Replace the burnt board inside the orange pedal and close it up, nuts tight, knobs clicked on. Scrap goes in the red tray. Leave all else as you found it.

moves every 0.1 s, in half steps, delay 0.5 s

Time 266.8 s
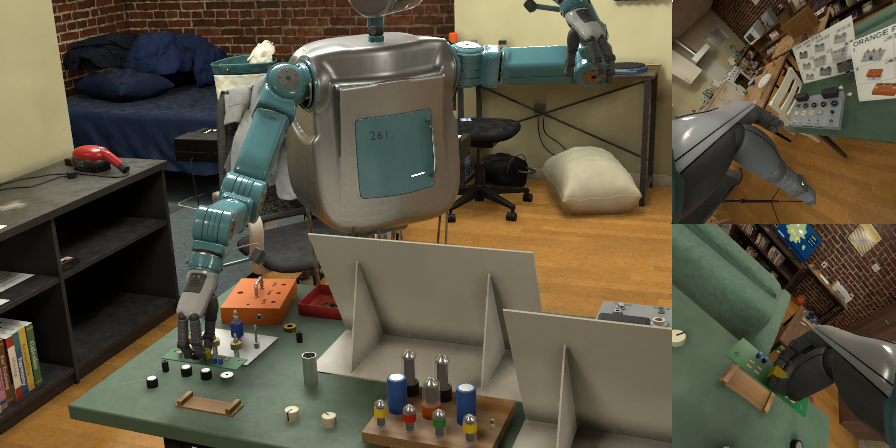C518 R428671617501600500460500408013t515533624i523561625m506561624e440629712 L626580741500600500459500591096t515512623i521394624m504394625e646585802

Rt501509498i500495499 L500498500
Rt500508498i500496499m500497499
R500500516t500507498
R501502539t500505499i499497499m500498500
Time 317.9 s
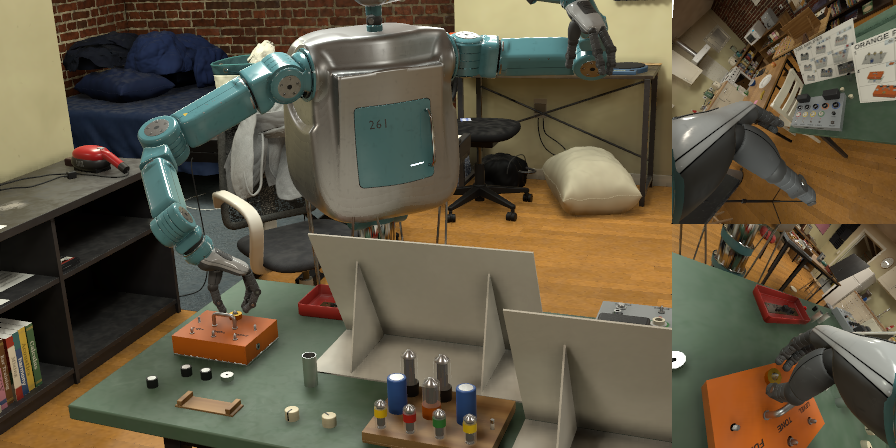C518 R433683687500600500592500540031t516524624i524569625m506570625e399609737 L626578740500600500459500591096t515512623i521394624m504394625e645582803

R503518499500466500500
R502516501500480500500
R500512500t499500500
R501506498499498502500
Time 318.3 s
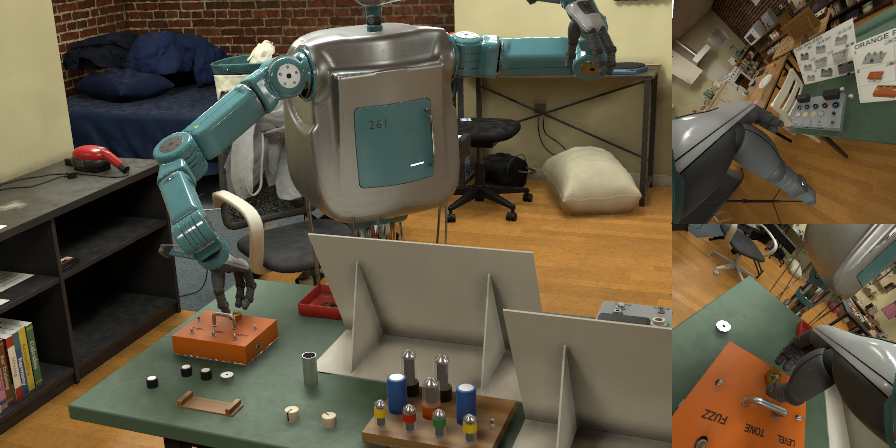C518 R433683686500600500551500586031t516524624i524569625m506570625e407614728 L626578740500600500459500591096t515512623i521394624m504394625e645582803

Rt499499500
hold
Rt500501500i500499500m500499500
Rt500504500i500496500m500495500
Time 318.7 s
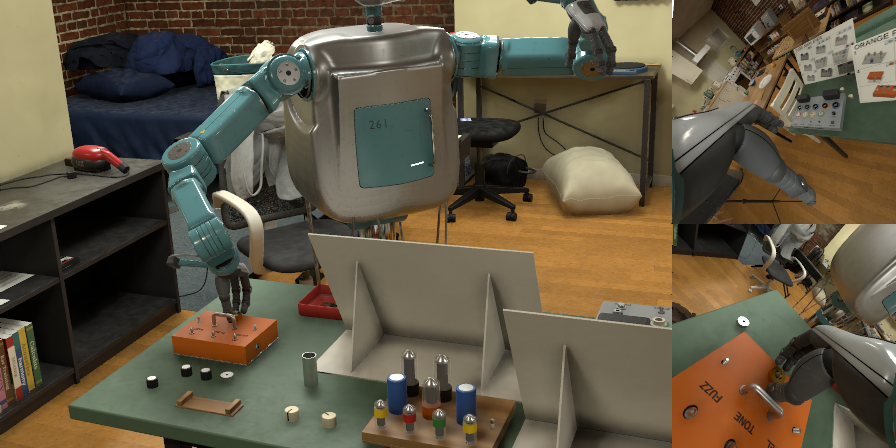C518 R434686686500600501530500595030t515525624i524569625m506570625e412617724 L626578740500600500459500591096t515512623i521394624m504394625e645582803

R500500500500502500500
R500500500500504500500t500504500i500496500m500495500
R499500502500504500500t500504500i500496500m500495500
R497500501500504500500t500499500i499500500m500499500
R498502499500508500500t501504499i499499500m500499499
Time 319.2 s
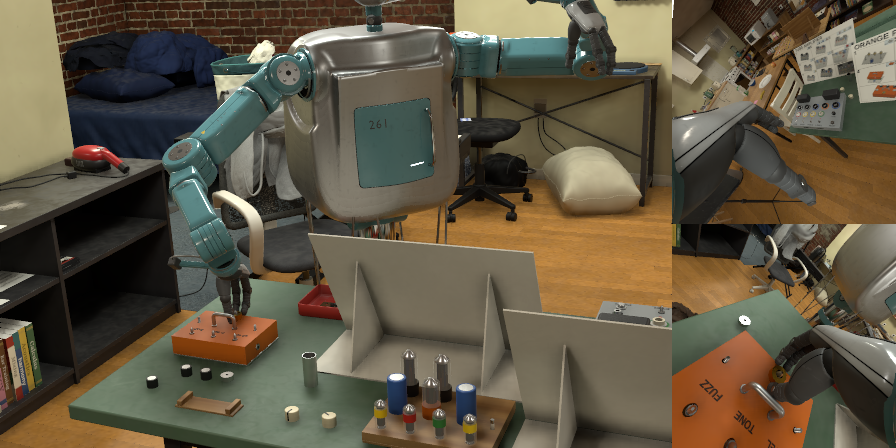C518 R434686686499600500530500596029t515525624i524569625m506569625e412617724 L626578740500600500459500591096t515512623i521394624m504394625e645582803

R498502499500538500500t501509497i499498499m500497498
R500502500500574500500t501512497i499496499m500495498
R499502502500594500500
R499500502498598499500i499495499m500494499e447472551
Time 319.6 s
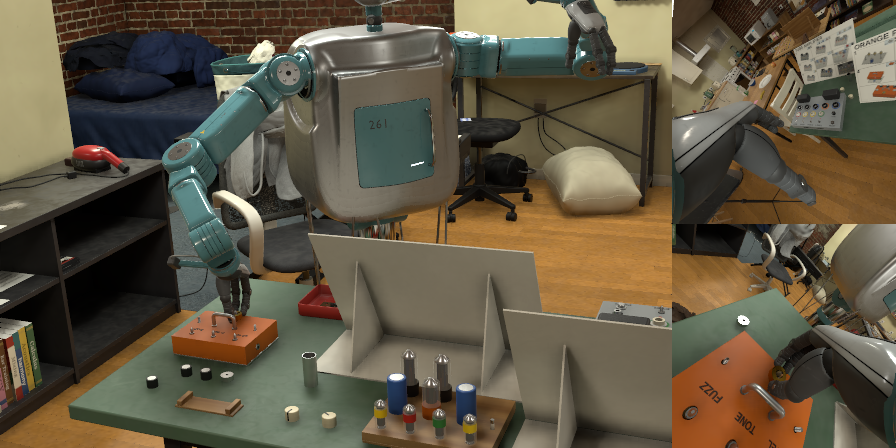C518 R434686686499600500532500595022t515528625i524564625m506564626e411617725 L626578740500600500459500591096t515512623i521394624m504394625e645582803

R499500502498598499500t502510498
R498500499498598499500i500496499m500494498
R498502499500598500500t503511497
R499502502500596500500
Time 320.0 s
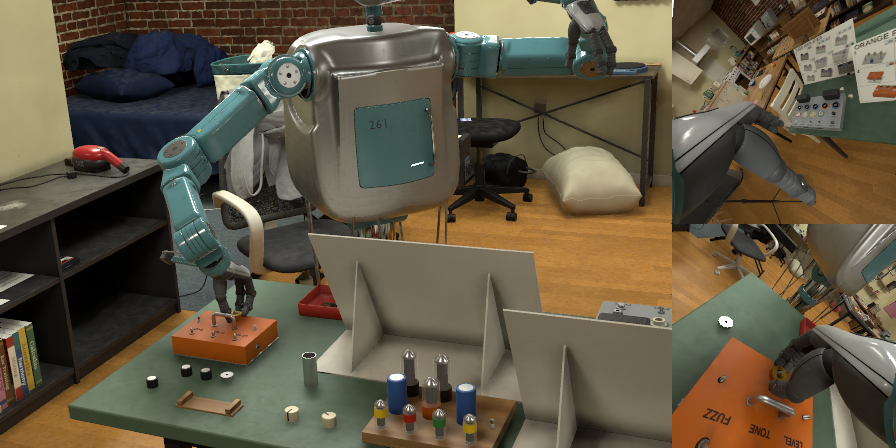C518 R434686686499600500571500570020t514530624i523564625m506564625e406615730 L626578740500600500459500591096t515512623i521394624m504394625e645582803

R499502502498594499500
R497502501497594501500
R496502503499584502500
R499502502500564500500
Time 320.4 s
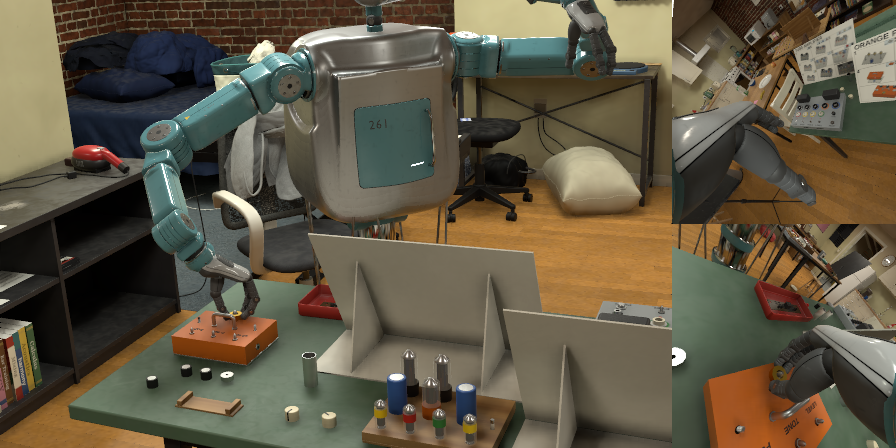C518 R433686686499600501600501505019t514530624i524564625m507564625e395607743 L626578740500600500459500591096t515512623i521394624m504394625e645582803

R501502503498552499500e493482512
R501500503498548499500e499528547
R499500502500536500500
R500500500500518500500
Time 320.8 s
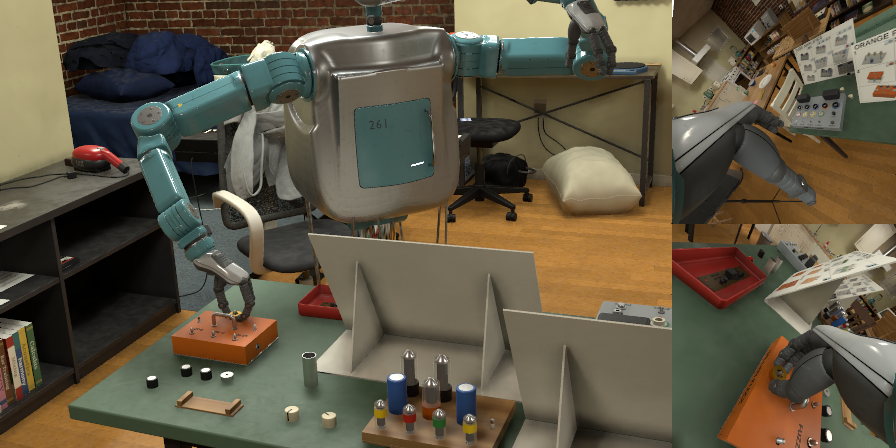C518 R433686686499600501581501442019t515531624i524564625m507564625e390599753 L626578740500600500459500591096t515512623i521394624m504394625e645582803

hold
hold
Rt502509498m499494498
Rt501504499i499498499m500497499e502506505
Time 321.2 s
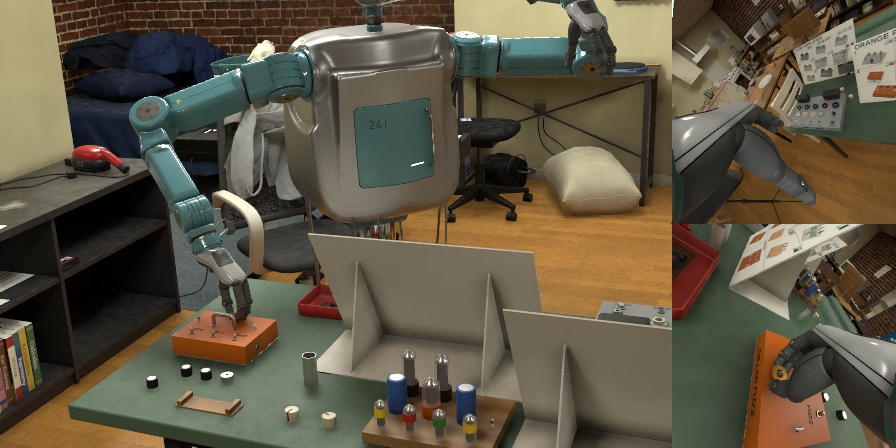C518 R433686687500600500557500418019t515531624i524565625m507564625e389601760 L626578740500600500459500591096t515512623i521394624m504394625e645582803

R500498500500496500500t500499500i500501500m501500500e502508505
R499492502500492500500m500501500e499498502
R500486500500488500500t500499500i500502500m500502500e497492501
R500482500500478500500t500498500i500502500m500502500e499494497
R500484500502464501500t500497500i500503500m500503500e504510497
